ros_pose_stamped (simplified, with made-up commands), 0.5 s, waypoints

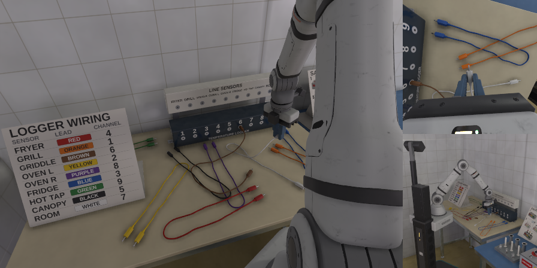R 391 -400 98, -2 -12 -99, -100 10 1, 14. Base. Camera 70 199 568, 65 -49 -58, -63 -78 -5
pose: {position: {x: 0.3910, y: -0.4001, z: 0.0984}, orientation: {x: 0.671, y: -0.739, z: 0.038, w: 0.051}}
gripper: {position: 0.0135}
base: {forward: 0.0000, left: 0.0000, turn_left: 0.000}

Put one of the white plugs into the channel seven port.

pose: {position: {x: 0.4704, y: -0.4184, z: 0.0883}, orientation: {x: 0.897, y: -0.438, z: 0.057, w: 0.024}}
gripper: {position: 0.0000}
base: {forward: -0.0001, left: 0.0000, turn_left: 0.000}
